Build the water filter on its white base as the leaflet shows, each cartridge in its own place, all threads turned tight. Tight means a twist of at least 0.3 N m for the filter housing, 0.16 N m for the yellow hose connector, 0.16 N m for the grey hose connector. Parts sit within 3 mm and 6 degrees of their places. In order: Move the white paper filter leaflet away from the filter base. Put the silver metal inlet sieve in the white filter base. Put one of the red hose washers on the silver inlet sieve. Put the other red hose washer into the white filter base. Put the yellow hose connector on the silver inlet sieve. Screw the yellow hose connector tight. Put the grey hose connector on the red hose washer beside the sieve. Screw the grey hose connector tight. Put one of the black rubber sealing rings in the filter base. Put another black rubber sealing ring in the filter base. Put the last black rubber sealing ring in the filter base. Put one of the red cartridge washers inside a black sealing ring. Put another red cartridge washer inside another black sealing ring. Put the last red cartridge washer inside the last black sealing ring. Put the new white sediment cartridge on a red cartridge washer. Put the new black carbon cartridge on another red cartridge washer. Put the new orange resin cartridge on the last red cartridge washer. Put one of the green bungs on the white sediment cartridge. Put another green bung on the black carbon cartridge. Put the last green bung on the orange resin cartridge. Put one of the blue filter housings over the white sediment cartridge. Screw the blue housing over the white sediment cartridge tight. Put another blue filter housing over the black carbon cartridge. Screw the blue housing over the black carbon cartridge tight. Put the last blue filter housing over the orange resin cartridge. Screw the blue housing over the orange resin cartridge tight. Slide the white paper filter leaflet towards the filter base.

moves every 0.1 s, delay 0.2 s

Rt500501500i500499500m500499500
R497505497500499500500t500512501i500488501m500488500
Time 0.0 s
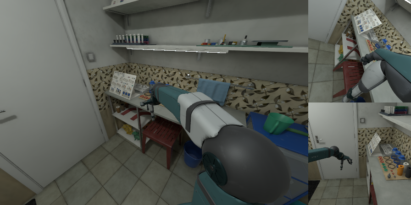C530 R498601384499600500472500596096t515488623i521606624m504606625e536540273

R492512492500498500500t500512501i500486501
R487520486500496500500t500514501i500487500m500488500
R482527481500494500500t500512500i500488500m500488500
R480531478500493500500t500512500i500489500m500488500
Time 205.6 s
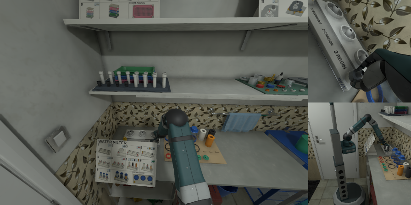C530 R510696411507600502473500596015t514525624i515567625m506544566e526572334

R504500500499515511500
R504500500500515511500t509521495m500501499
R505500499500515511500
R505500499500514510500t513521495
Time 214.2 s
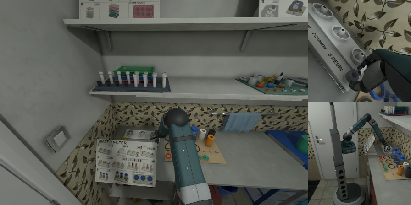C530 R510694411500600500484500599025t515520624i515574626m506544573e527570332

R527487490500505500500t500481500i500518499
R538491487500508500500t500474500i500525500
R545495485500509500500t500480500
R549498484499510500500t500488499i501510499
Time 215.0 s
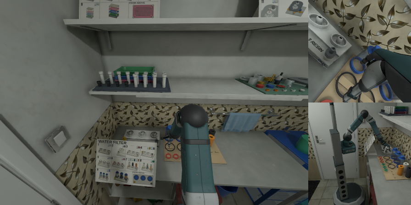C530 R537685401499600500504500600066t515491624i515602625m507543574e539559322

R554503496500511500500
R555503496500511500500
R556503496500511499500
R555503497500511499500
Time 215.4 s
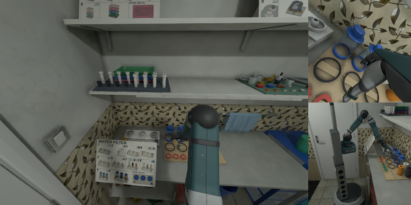C530 R559686398500600500520500598066t515491624i515601625m507543574e548560322

R552505500500510500500
R547507503500508500500
R538509506500506499500
R528512506500504499500
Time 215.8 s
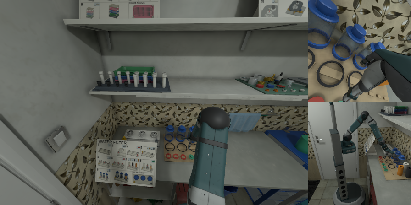C530 R582687398499600500536500593066t515491624i515601625m507543574e558562322

R517514504
R508513502500501500500
R504508501
hold
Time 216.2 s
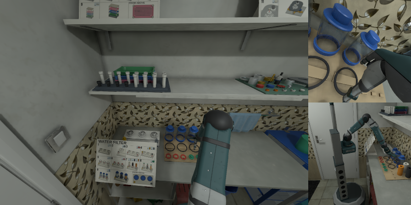C530 R594692400500600500542500591066t515491624i515601625m507543574e564568326

hold
hold
R499511500
R499522500
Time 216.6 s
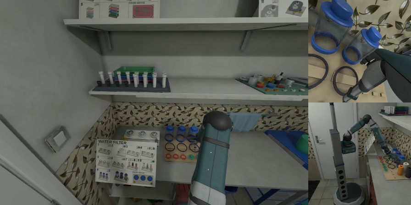C530 R595695400500600500542500591066t515491624i515601625m507543574e565570327

R500525500
R500521500
R500516499
R499511499
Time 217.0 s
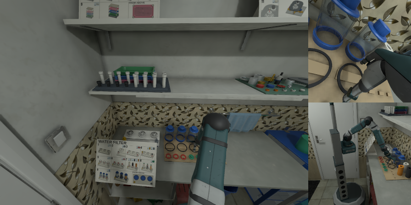C530 R595703400500600500542501591066t515491624i515601625m507543574e566575330

R500505500
hold
hold
R500500500t500505500i500497500
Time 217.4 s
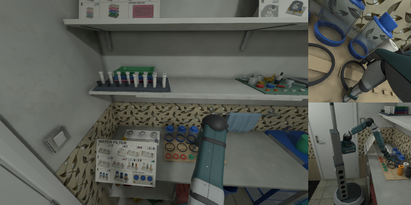C530 R595707400500600500542500591066t515491624i515601625m507543574e567578333

Rt500503501i500499500m500500499
Rt500503500i500499500m499500500
Rt500502501i500503499
Rm500500499
Rm500500498
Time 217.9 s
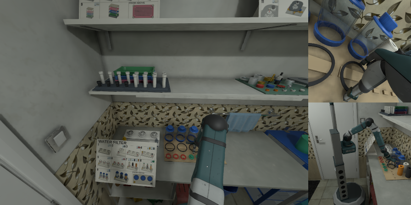C530 R595707400500600500542500591060t515494625i515595627m506543574e567578333

hold
hold
Rt500502500i500503499m500500499
Rm501500498
hold
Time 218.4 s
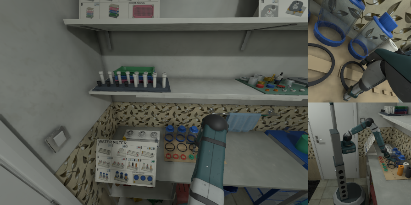C530 R595707400500600500542500591060t515495625i515596627m506543572e567578333

hold
Ri500503499m500500499
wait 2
R500491500
R498482500
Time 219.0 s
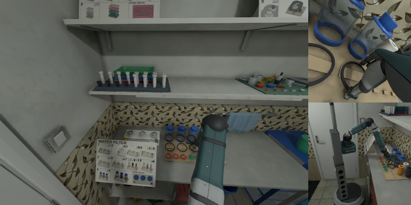C530 R595707400500600500542500591058t515496625i515594627m507543570e567578333

R490478499500498500500
R481478499500496500500
R469480500500494500500
R458484500500492500500
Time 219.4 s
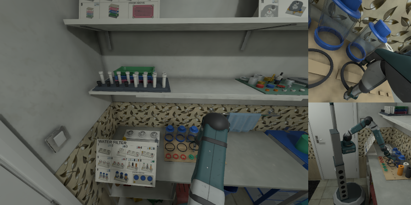C530 R593701400500600500541500591057t515496625i515594627m507543569e565574330

R451487499500491500500
R447488499500490500500
R446489500500490500500
R446490501500489501500
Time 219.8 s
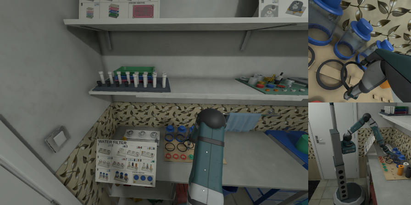C530 R577693400500600500531500595057t515496625i515594627m507543569e557566327

R446491503500489501500
R445492504500489501500
R445492507500489500500
R446492509500489500500
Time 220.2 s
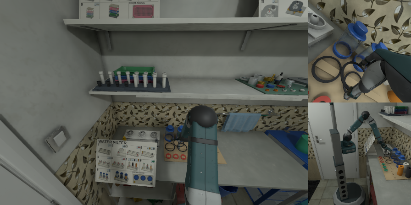C530 R554689400500600501515499599057t515496625i515594627m507543569e546562324

R446493512500489500500
R446494513500489500500
R447494515500490501500
R447495516499491501500
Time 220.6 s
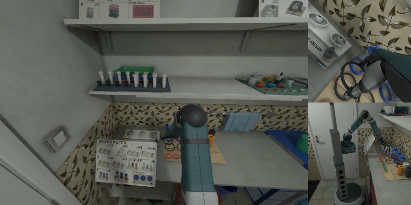C530 R532685404500600501498499600057t515496625i515594627m507543569e537561324

R448495517500491500500
R448496518500491500500
R448497518500491500500
R449497518501492500500
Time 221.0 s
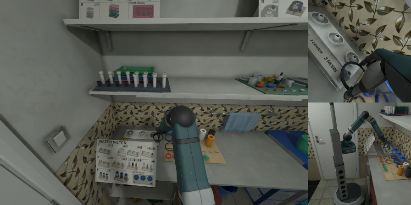C530 R510683410500600500483500599057t515496625i515594627m507543569e528564326

R449497519501492501500
R449497519500493501500
R450498519500493500500
R450499519501493500500
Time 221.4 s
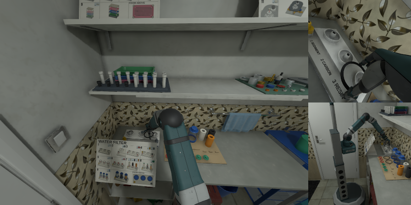C530 R488682419500600500471500596057t515496625i515594627m507543569e519570330

R450500518501494501500
R450500518500494501500
R451501518500494500500
R454503518501495500500
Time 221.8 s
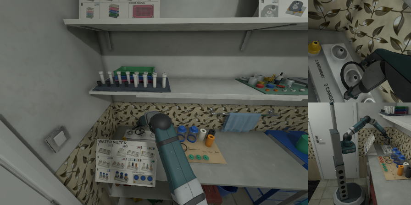C530 R466681427500600500461500592057t515496625i515594627m507543569e509580335

R462507515501496501500
R472511510501497501500
R483514506
R491514503
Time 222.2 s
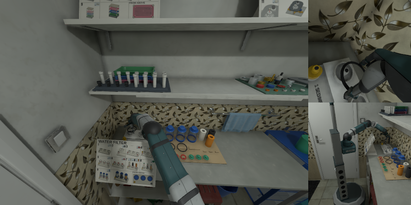C530 R449682434501600499454501589057t515496625i515594627m507543569e501595339

R496509502
hold
hold
hold
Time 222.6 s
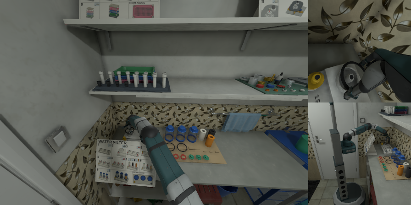C530 R442688436500600500453500588058t515496625i515594627m507543569e498603341

R499505502498500499500
R498510504496500498500
R497513505495500497500
R498511503494500497500
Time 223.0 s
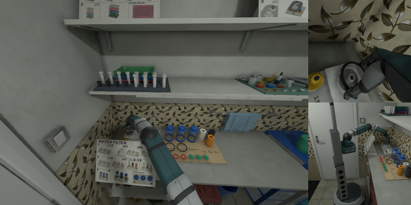C530 R442690437501600498453502588058t515496625i515594627m507543569e498605341

R499509501495500497500
R500508500496500498500
R500506500
R501505500
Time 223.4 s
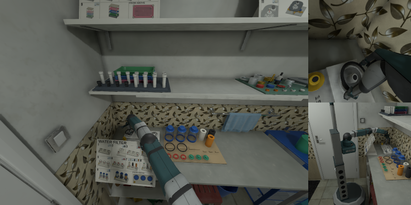C530 R441694438505599490453511588058t515496625i515594627m507543569e497620343

R501502498
R502502497
R502502496501499500500
R502503496502499501500
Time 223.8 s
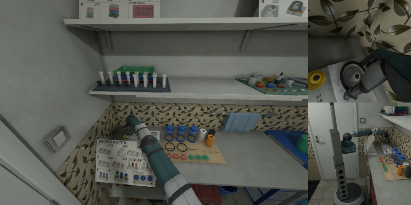C530 R441696437506599489453512587059t515495625i515595627m507543569e497624343

R501503497504500502500
R502504498505500503500
R501504499506500503500
R501503499506500503500t500501500
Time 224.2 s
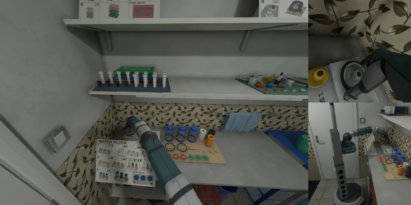C530 R442697436504600494452507588060t515495625i515597626m507543569e497615343

Rt500501500
R500500500501500501500t500499500i500502500
Rt500497500i500504499
hold
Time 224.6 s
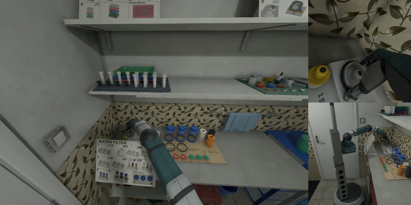C530 R442698436500600500452500588061t515494624i515597626m507543569e497609342

Rt500497499m500500501
Ri500502499m500500503
Ri500503499m500500504
hold
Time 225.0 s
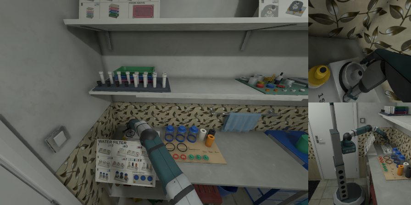C530 R442699436500600500452500588066t515491624i515601625m507543570e497609342

hold
Ri500503499m500500501
hold
hold
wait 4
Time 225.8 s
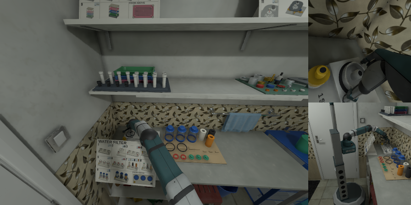C530 R442699436500600500452500588068t515490623i515603625m507543574e497609342

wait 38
R501489500
R503478499
R510476496500501500500
R518480493t500501501i501500500
R530486489500502499500i501500500
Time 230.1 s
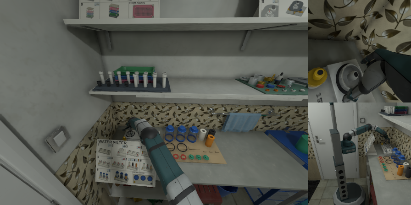C530 R443693436500600500452500588068t515490623i515603625m507543574e498606341

R541490486500503499500i500501500
R548493484501503498500
R551496483501503498500
R551497482501503497500
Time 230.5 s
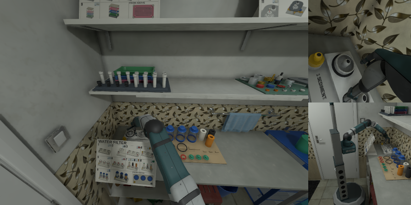C530 R457687431501600501456499590067t515491624i516602625m507543574e504590338

R551498482501502496500
R552499482501502496500
R552500482500502496500
R552500483500503496500
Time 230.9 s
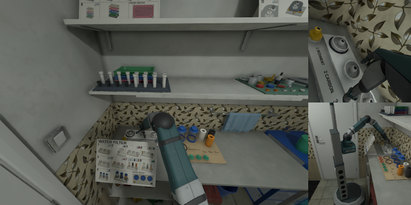C530 R479686423505600504459498591067t515491624i515603625m507543574e513577334

R552500483501503496500
R552500483501504496500
R552500483500504496500
R553501483500505496500
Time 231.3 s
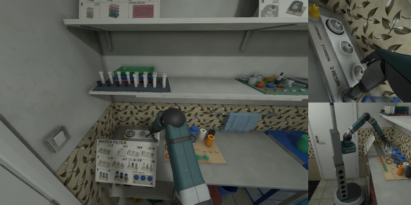C530 R502686415511599506463499593067t515491624i515603625m507543574e522569330

R552502482500506497500
R551504483500506497500
R548505486500507498500
R539510490500506499500
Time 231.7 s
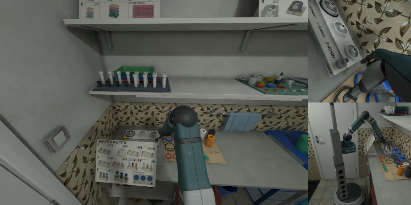C530 R524686407515599505471500596067t515491624i515603625m507543574e531563327

R530514493500505499500
R519516496500503499500
R510515498
R504509499
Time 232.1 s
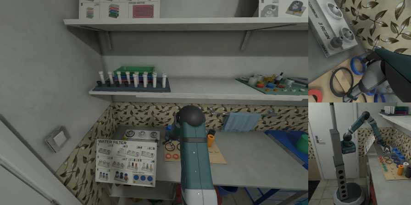C530 R539691403517598504479500598067t515491624i515603625m507543574e538563327

R502503500
R501500500
hold
R500502500
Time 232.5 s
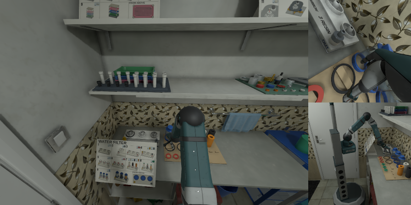C530 R540695403518598504479500598067t515491624i515603625m507543574e539566329

R499511500
R499521500
R499524500
R499521500
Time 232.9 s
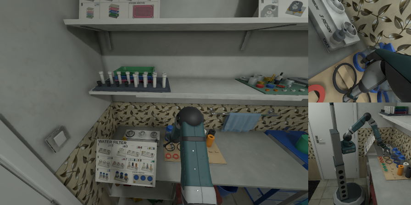C530 R540698403518598504479500598067t515491624i515603625m507543574e539567331

R500515500
R500510500
R500506500
hold
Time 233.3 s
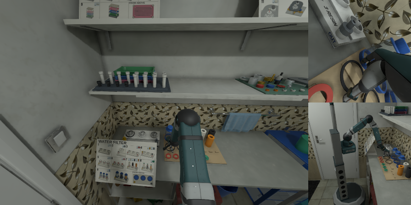C530 R540706403518598504479500598067t515491624i515603625m507543574e539573336

hold
Rt500505501i500495501
Rt500504501i500496501m500500499
Rt500504500i500496500m499500500
Rt500501500i500498500m500500499
Rt500501500m500500499
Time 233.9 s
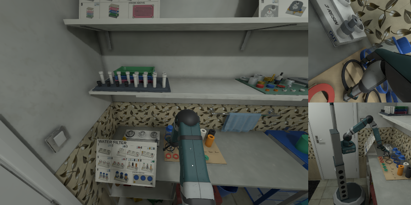C530 R540707403518598504479500598062t515494625i515599625m507543574e539575337

Rt500502500i500497500m500500498
hold
Rt500502500
Rt500502500i500498500
R500498500t500502500
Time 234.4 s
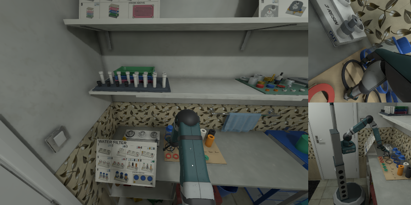C530 R540707403518598504479500598059t515496624i516596625m506543572e539575337

R500491500
R498481500t500502500i500499500
R491472501500498500500i500498500m500500501
R483468503500496500500
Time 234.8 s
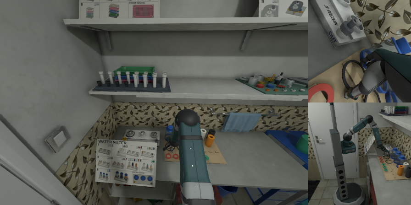C530 R540705403518598504479500598056t515498624i516595625m506543572e539573336

R474466508500494500500t500502500
R467467513500493500500
R461473517499493500500i500499500
R458479520500492500500i500498500
